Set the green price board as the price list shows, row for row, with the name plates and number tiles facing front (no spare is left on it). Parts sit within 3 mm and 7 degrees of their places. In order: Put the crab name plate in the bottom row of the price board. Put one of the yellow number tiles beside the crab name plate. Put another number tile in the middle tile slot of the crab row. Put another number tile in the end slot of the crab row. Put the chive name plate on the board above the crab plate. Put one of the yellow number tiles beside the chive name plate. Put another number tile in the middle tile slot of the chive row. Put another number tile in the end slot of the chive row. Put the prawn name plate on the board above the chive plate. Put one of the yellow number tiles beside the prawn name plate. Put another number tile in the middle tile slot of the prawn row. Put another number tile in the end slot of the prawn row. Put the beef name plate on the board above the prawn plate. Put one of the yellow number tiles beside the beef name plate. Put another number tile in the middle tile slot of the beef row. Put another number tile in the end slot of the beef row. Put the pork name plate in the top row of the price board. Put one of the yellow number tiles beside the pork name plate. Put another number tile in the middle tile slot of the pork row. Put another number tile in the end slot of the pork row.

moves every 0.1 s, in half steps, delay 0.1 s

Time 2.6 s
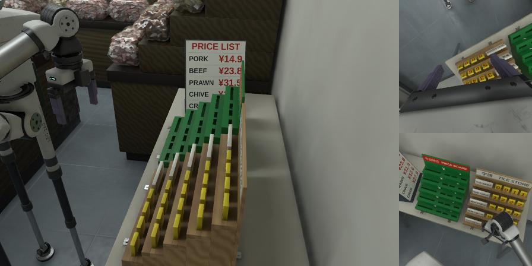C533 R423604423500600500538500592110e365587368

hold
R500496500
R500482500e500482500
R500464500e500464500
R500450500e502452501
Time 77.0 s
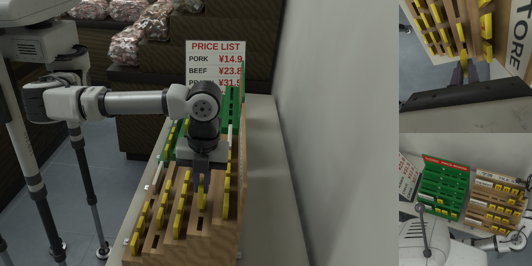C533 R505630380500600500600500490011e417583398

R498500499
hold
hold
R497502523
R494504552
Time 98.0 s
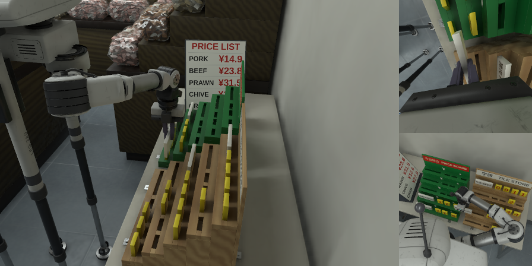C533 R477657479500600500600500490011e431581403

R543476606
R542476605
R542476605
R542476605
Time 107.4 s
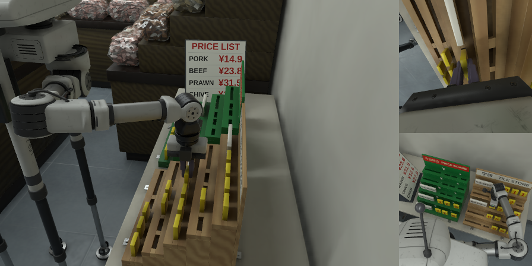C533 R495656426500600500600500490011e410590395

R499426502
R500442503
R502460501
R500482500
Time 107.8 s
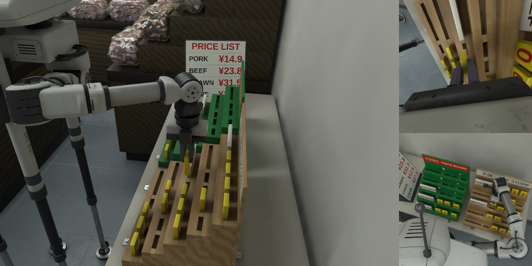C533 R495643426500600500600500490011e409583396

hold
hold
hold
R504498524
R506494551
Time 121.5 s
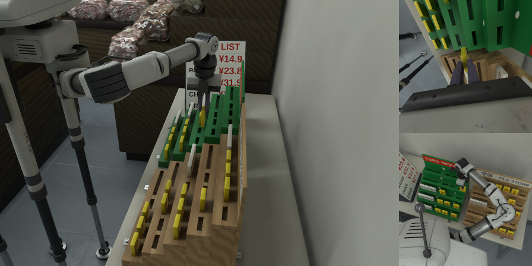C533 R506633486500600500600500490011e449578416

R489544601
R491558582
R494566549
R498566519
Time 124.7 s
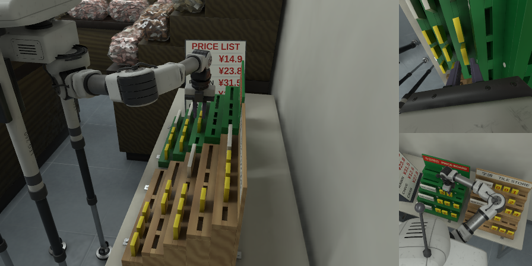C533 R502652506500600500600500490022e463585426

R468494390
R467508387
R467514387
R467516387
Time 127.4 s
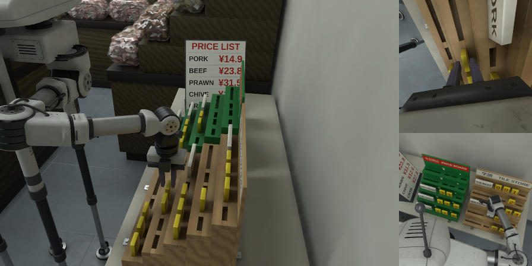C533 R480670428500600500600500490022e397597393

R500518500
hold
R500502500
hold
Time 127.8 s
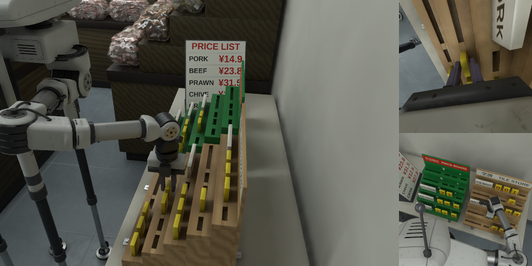C533 R480674428500600500600500490022e398599393

R500500500500500500478
hold
hold
hold
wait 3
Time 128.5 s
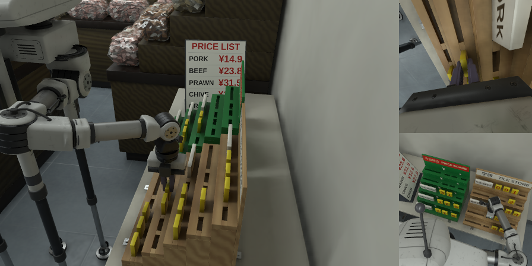C533 R480674428500600500600500490011e398599393

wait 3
R500488500
R500472500
R500450500
R500434500
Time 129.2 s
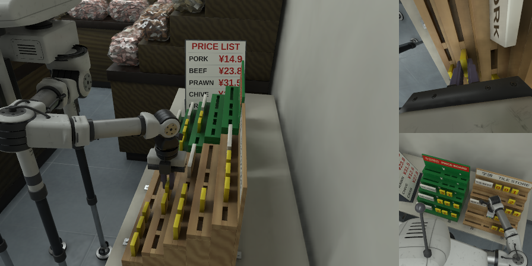C533 R480670428500600500600500490011e397598393

R500426503
R500428503e496472505
R500442500
R500460500
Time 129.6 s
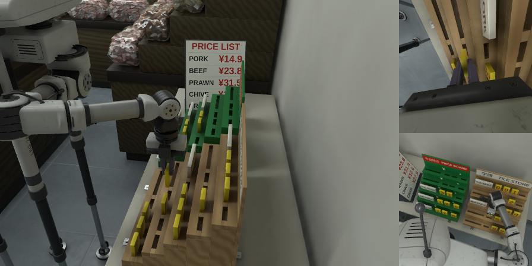C533 R480655428500600499600500490011e396590394

R500480500
hold
hold
hold
R507496521
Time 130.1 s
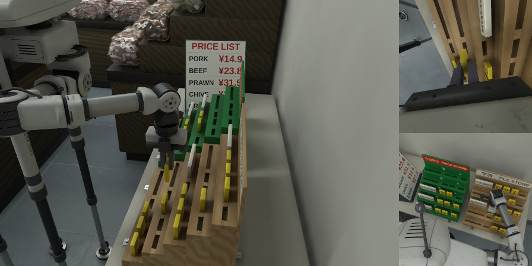C533 R480652428500600499600500490011e396589394

R515488542
R523482567
R530480585
R532480597
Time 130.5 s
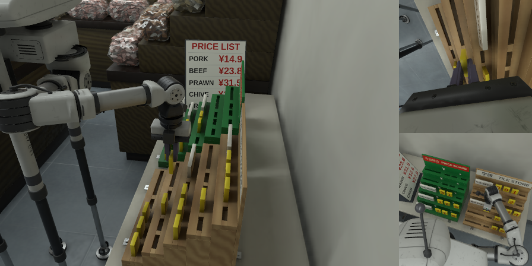C533 R483650437500600499600500490011e402587395

R534482601503500500500
R536482603
R536482603
R536482603
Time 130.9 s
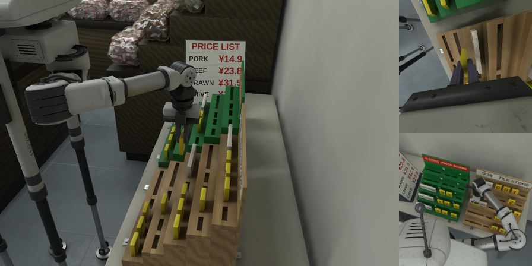C533 R490646458500600500600500490011e419583399

R534484601
R533488603
R534496601
R531518589
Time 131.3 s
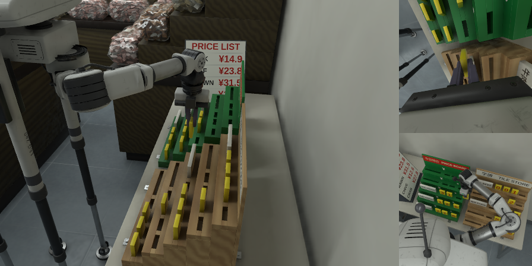C533 R498643481500600500600500490011e442579410

R524540570
R513554538
R506554512
R501544498
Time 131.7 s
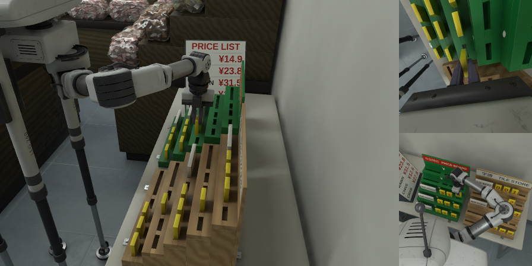C533 R501653491500600500600500490011e452583416

R498532499
R500516500
R500506500
hold
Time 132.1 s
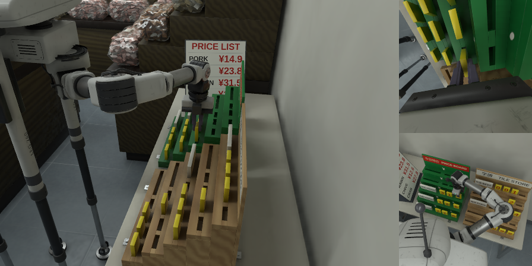C533 R501657491500600500600500490011e452585416

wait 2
R500506500
R503512500
R503518500
R500520500
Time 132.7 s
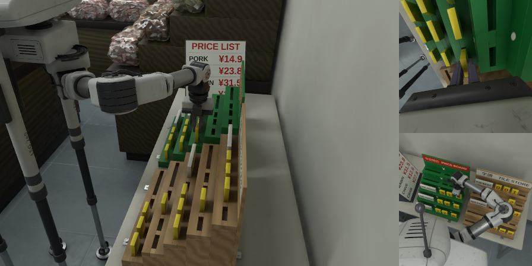C533 R501659491500600500600500490011e453586416

R499522502
R500524500
hold
R500506500
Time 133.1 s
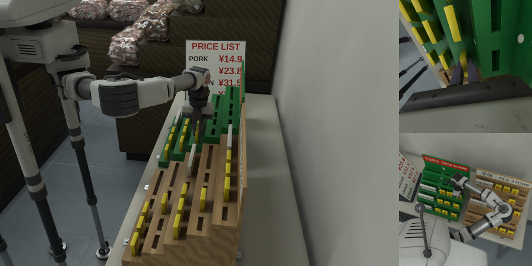C533 R501663491500600500600500490011e453587416

hold
hold
R501504498500500500511
hold
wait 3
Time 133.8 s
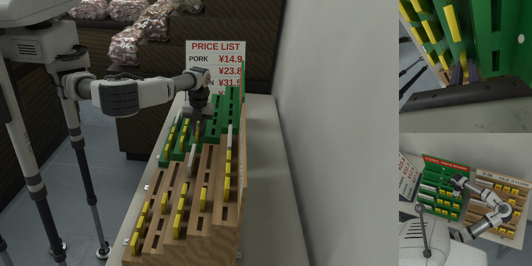C533 R501663491500600500600500490020e453587416

hold
R499486502
R499462502
R503436492
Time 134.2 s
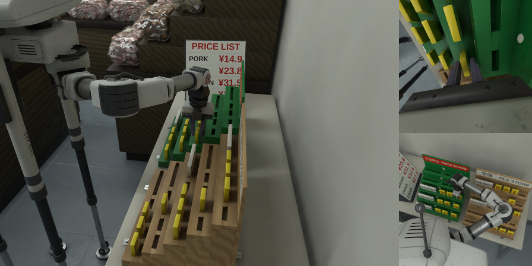C533 R501662491500600500600500490022e453587416

R512416479
R522414459
R534420438
R544432422
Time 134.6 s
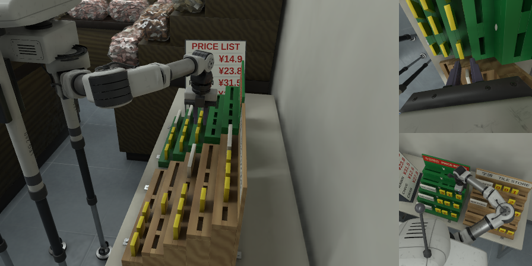C533 R504645485500600500600500490022e449581415

R548440418
R547446415
R550448412
R550452412
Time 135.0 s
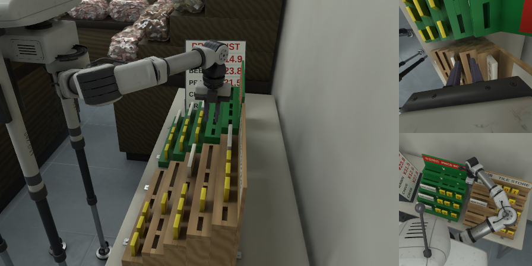C533 R514633468500600500600500490022e444578412

R550458417
R546476432
R540502453
R530522472
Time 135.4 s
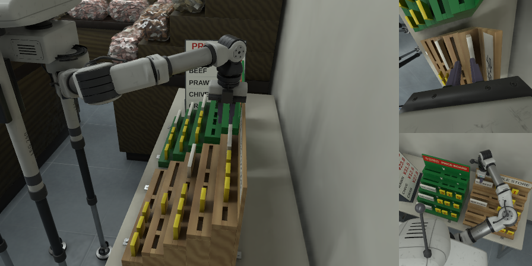C533 R524626453499600500600501490022e443577412

R517528488
R507522495
R502512501
hold
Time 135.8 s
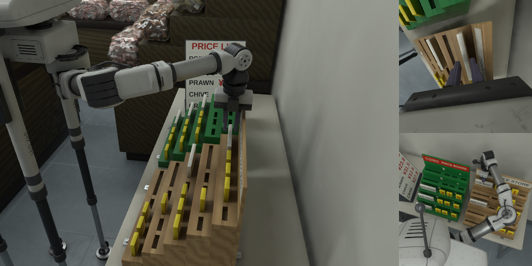C533 R527631450499600500600501490022e446580412

hold
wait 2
R499502494
R500504490
R499510492
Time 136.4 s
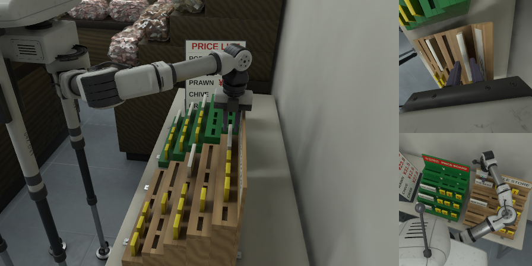C533 R527632450500600500600500490022e445580412

R500514497
R500518500
R500520500
R500514500
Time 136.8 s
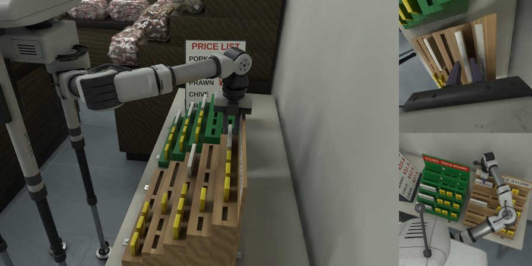C533 R527635449500600500600500490022e445582411

R500506500
hold
R500500500500498500478
hold
hold
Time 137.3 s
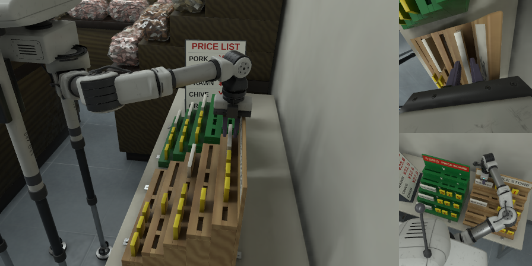C533 R527636449499600500600500491022e445582411

hold
hold
hold
hold
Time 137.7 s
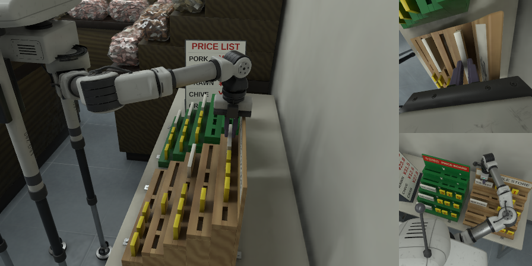C533 R527636449499600500600501491011e445582411

hold
R500488500
R500472500
R499450502
R499434502
R499424502
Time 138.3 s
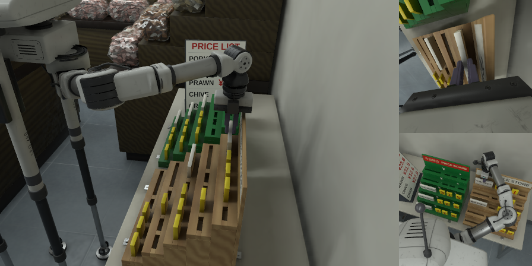C533 R527631449499600500600501491011e445580412

R499426502
R500440500
R500460500
R500482500
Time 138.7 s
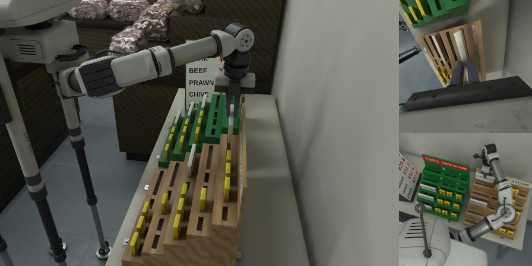C533 R527616449500600500600500491011e445573415

hold
R500500500
hold
hold
R500500523
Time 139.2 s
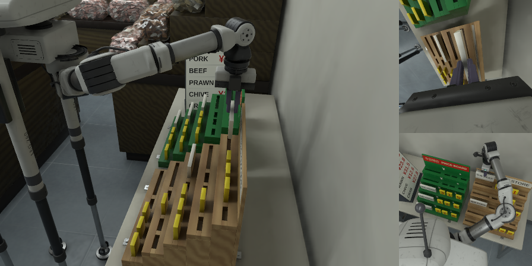C533 R527614449499600500600501491011e445572415

R498500547
R496502579
R495504596501500498500
R495508609
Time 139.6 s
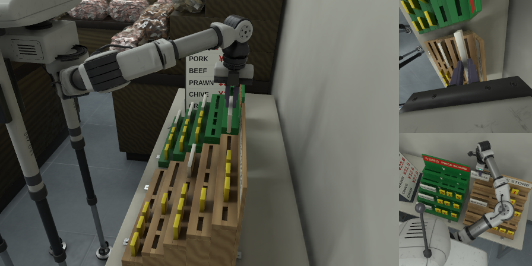C533 R527614460500600500600500491011e447572417

R496512612
R494514613
R494512613
R494512613
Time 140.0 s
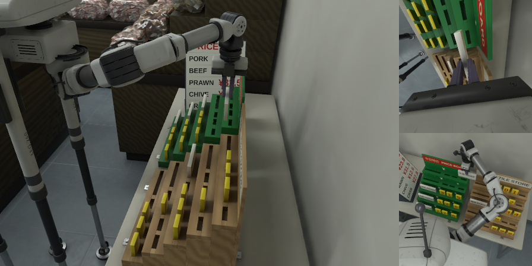C533 R525617483500600500600500491011e455570425

R494512610e554520551
R494514610e554526554
R496514612
R496512612
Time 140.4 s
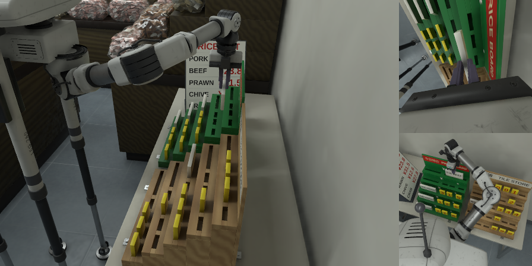C533 R524620508500600500600500491011e468573439

R493510612
R493512612
R496514612
R496518612
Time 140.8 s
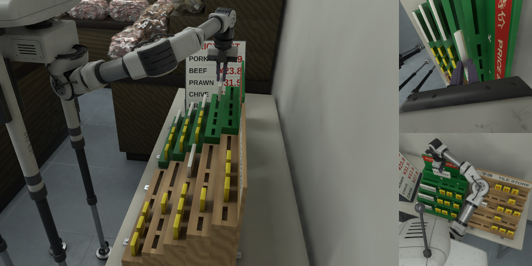C533 R523622528500600499600500491011e474573451

R495524606
R495538593
R497554574
R499564543
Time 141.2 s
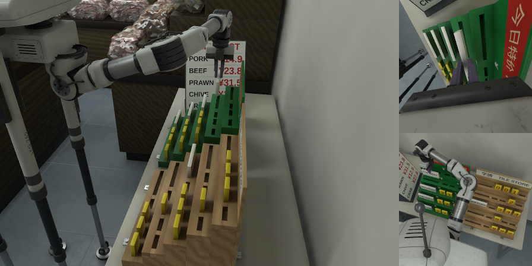C533 R522628549500600499600500491011e480576468

R500562516
R500548500502500501500
R501532498
R501516498
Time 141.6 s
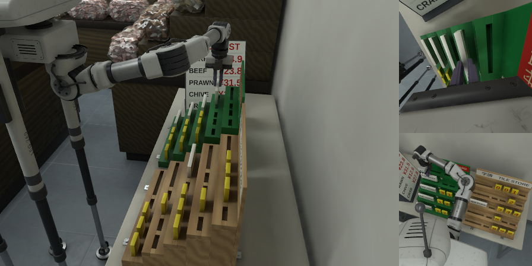C533 R522640552500600500600500491011e482582471

hold
hold
R500500500
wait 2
R502506497
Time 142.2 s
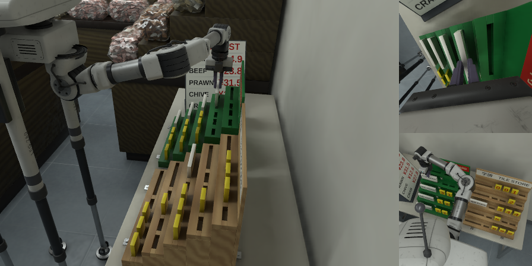C533 R522641552500600500600500491011e482583471

R505512494
R505518494
R501522498
R500524500
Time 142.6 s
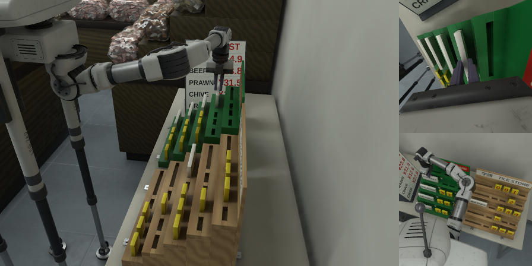C533 R523644551499600500600501491011e483584470

R500522500
R500514500
hold
hold
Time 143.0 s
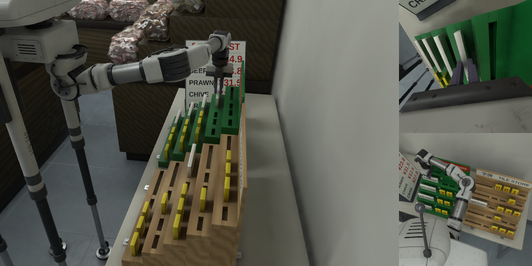C533 R523647552500600500600500491011e483586470

R500502500500500500511
hold
hold
hold
R500486497
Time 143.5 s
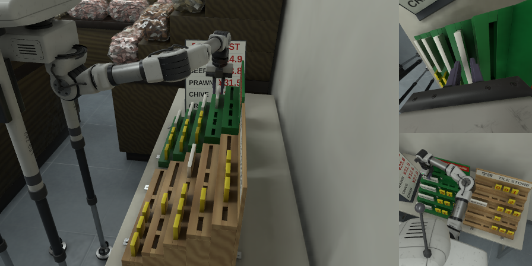C533 R523648552500600499600500491022e483586470

R499462494
R496446473
R493446438
R491460406
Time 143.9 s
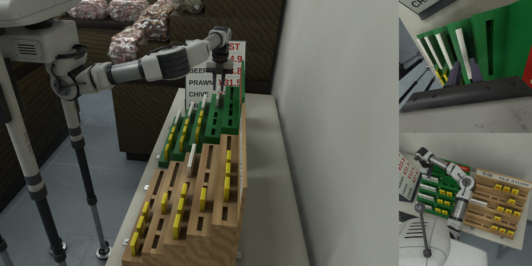C533 R522640548500600500600500491022e481581465

R489478389
R488490383
R488498383
R488500383
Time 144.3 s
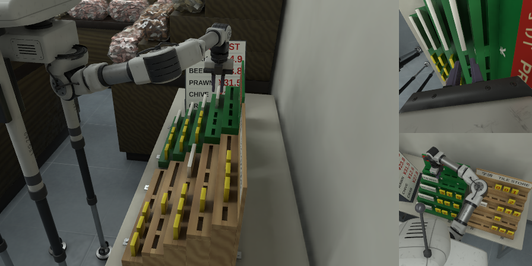C533 R520636529500600500600500491022e475579450

R488500383
R489500382
R488500380
R487500382
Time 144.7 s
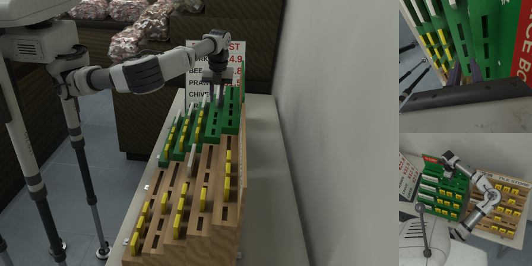C533 R518636502500600500600500491022e462579427

R488500383
R488500383
R488500383
R488500383
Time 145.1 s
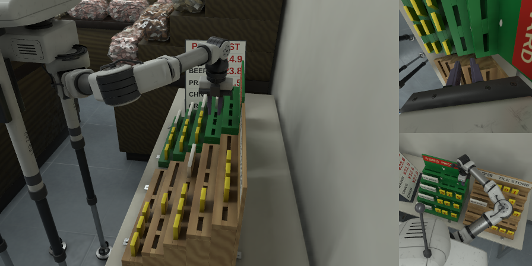C533 R515635478500600501600500491022e448581413

R488500383
R488500383
R488500383
R488498383
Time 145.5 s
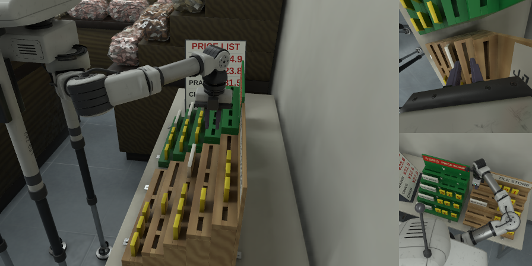C533 R513635454500600501600500491022e435583405

R487498382497502500500
R487500382
R488500383
R488500383
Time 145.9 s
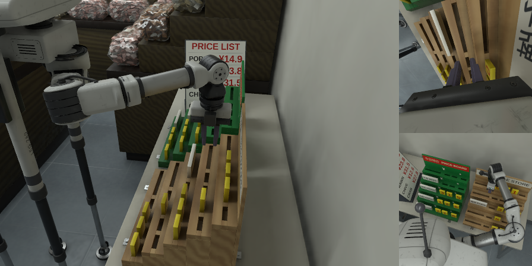C533 R510635430500600500600500490022e424585400

R488500383
R487502385
R489504389
R490514407
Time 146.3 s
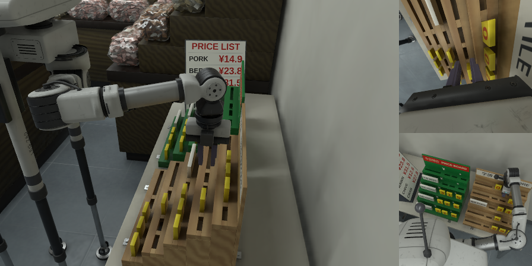C533 R508635406500600500600500490022e418587397

R492528433
R496536461
R500534484
R501524496
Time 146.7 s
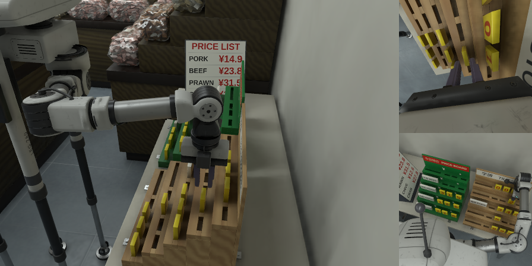C533 R507640395500600500600500490022e417590396

R502512501
hold
hold
R500500500
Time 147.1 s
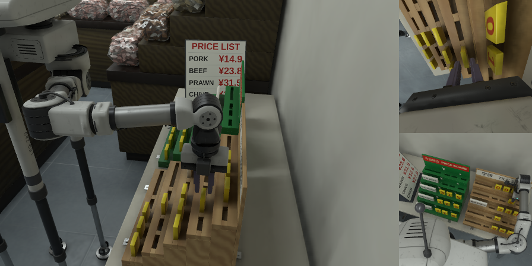C533 R507644394500600500600500490022e416591396

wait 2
R499508502
R499518502
R499532502
R500538500
